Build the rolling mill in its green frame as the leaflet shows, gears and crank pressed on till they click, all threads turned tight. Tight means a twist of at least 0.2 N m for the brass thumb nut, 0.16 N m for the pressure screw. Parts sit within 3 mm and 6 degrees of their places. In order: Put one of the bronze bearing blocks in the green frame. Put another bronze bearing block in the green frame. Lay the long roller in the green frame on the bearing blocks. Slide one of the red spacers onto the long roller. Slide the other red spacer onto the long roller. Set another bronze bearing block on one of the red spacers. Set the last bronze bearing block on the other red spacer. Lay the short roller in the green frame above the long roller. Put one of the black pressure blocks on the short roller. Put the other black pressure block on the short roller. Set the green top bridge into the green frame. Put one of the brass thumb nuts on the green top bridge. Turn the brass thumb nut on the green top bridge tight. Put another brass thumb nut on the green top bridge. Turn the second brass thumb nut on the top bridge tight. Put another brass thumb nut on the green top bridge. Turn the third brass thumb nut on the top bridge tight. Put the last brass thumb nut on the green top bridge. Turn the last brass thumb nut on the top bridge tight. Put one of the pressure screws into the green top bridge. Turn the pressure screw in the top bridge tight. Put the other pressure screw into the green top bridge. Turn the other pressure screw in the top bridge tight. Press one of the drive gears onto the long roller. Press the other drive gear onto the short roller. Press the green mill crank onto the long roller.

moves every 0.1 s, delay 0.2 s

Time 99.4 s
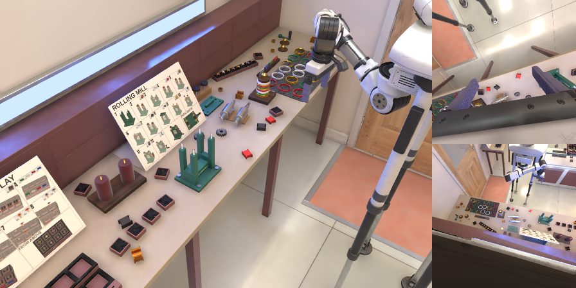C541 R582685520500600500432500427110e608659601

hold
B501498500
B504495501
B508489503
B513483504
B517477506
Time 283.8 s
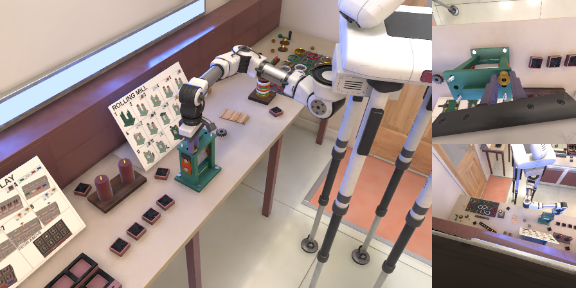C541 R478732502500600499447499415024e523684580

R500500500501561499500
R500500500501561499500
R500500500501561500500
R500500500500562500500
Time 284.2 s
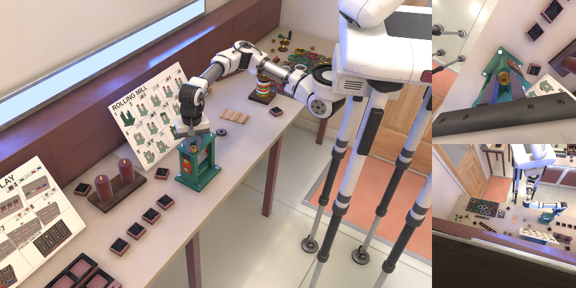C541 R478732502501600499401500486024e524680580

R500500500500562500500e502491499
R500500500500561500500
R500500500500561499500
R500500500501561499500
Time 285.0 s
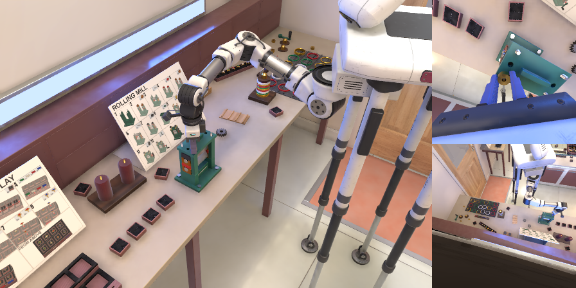C541 R478732502501600499504501600024e526670579

R500500500500561500500
R500500500500562500500e500501500
R500500500500562499500e500501500
R500500500500557499510
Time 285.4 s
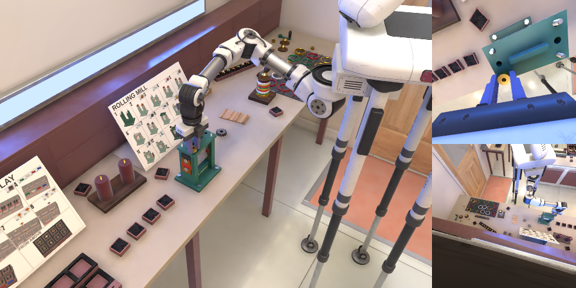C541 R478732502500600499579500562024e527667578

R500500500500537500506
R500500500500515500500
hold
hold
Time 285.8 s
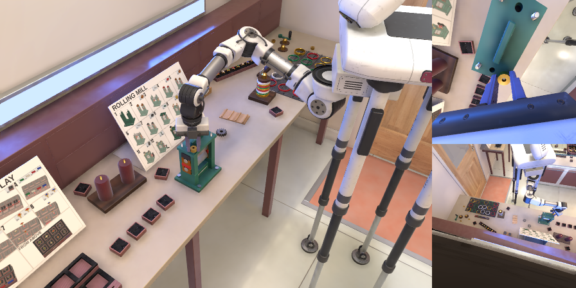C541 R478732502500600499600500503024e527665578

hold
hold
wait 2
R500500500500476500500
R500500500500452500500
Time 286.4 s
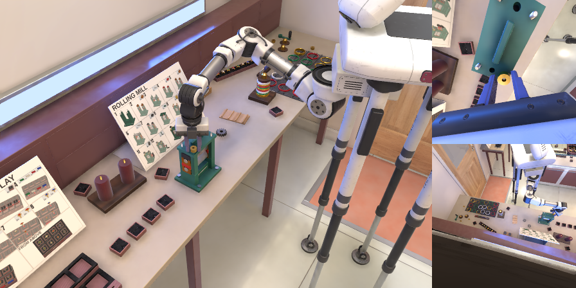C541 R478732502500600499600500500030e527665578

R500500500500440500500e495519504
R500500500500439501500
R500500500500438501500
R500500500500438500500
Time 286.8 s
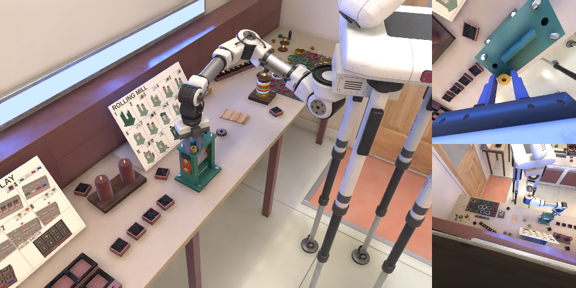C541 R478732502501600499591500542030e526670579

R500500500500439500500
R500500499499439500500
R500500500500439500500
R500500500500439501500e497515501
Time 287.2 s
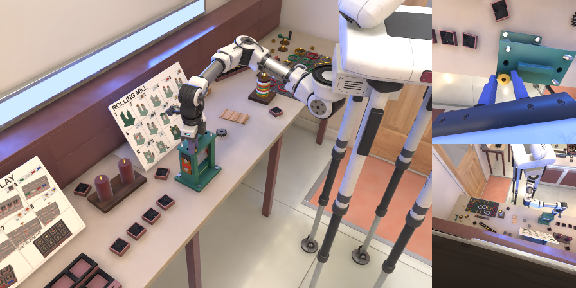C541 R478732502501600500526500597030e525675580

R500501500500438501500
R500501500499438500500
R500500500500439500500
R500500500500439500500
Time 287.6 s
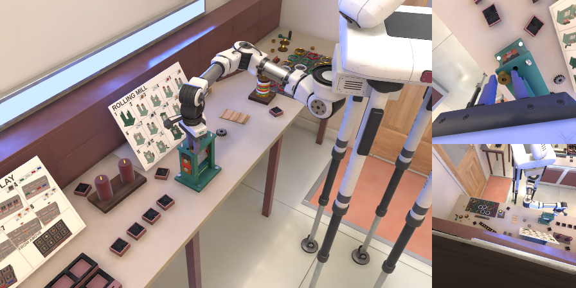C541 R478732502500600500434500575030e524681580

R500500500500439500500
R500500500500439500500
R500500500499439500500
R500500500500438500500e498510499
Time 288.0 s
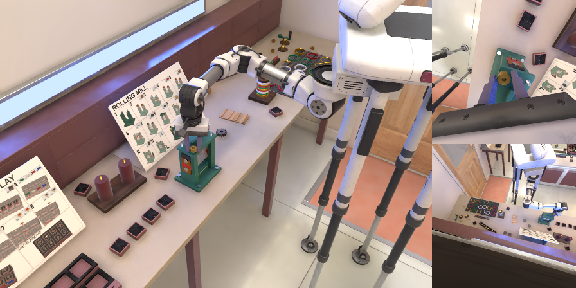C541 R478732502500600500400500498030e523685580

R500500500500438500500
R500500499500439500500
R500500500500439500500e502493502
R500500500499439500500
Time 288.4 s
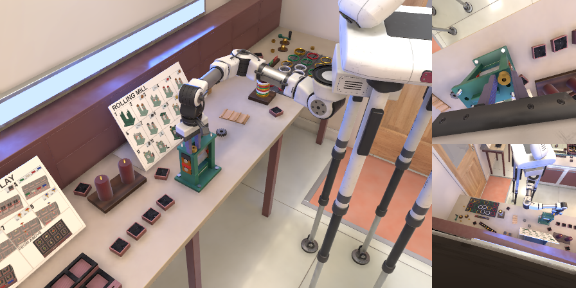C541 R478732502500600500438500422030e522688580

R500500501500439500500
R500501500500442500491
R500500500500462500500
hold
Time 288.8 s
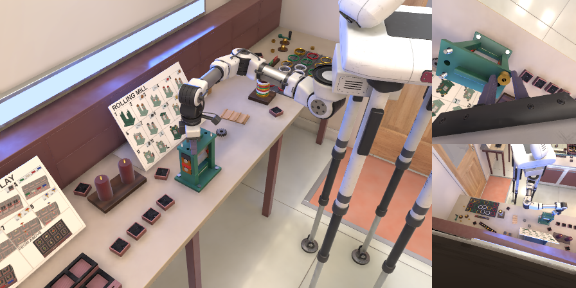C541 R478732502501600500519499402030e523688580

R500500500500498500500
R500500500500504500500
R500500500500524500500
R500500500500547500496
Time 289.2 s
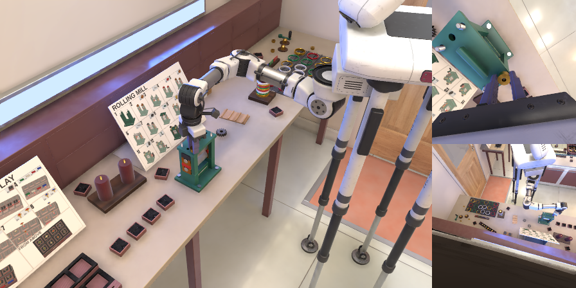C541 R478732502501600500550499414024e522689580

R500500500500559500500
R500500500500561500500
R500500500500561500500
R500500500501561500500
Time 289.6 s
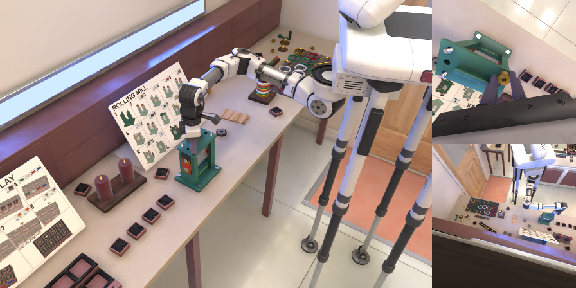C541 R478732502501600499498499400024e523686580

R500500500501561499500
R500500500500562499500
R500500500500562500500
R500500500500561500500
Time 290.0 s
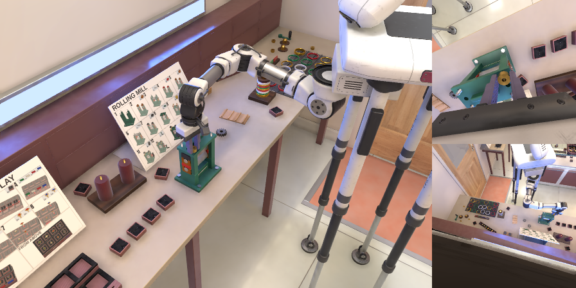C541 R478732502500600500423500437024e523682580

R500500500501561500500
R500500500501561499500
R500500500500562499500
R500500500500562500500
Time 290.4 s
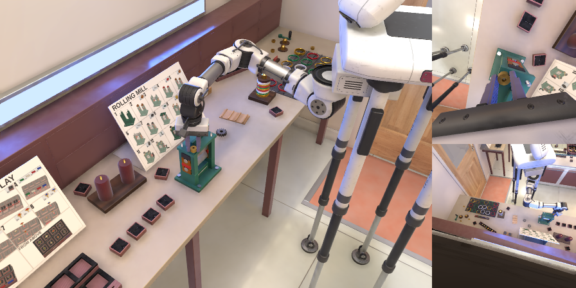C541 R478732502500600499402500519024e524678580

R500500500500561500500
R500500500500561500500
R500500500501561500500
R501500500501561499500
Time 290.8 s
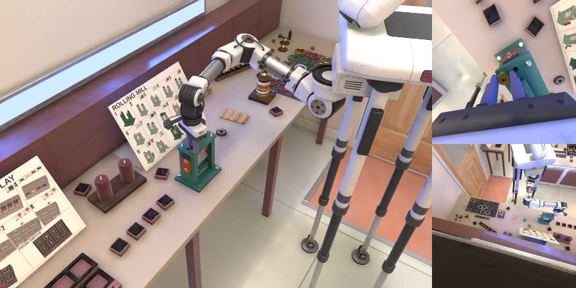C541 R478732502500600499451501587024e526672579

R501500500500561499500e500498499
R501500500500562499500e499503500
R500500500500562500500e500499499
R500500500501561500500e499502500
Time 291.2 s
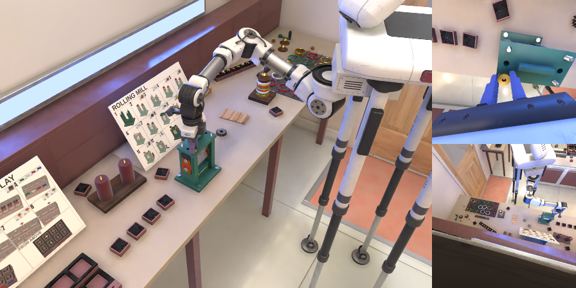C541 R478732502500600499535500594024e527667578

R500500500501561499500
R500500500500558499510
R500500500500538500506
R500500500500515500500
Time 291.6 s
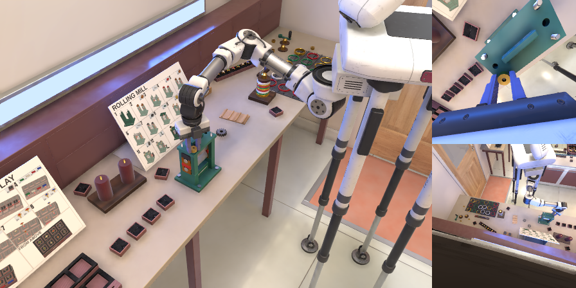C541 R478732502500600500590500543024e527667578

hold
hold
hold
R500500500500476500500e497510502
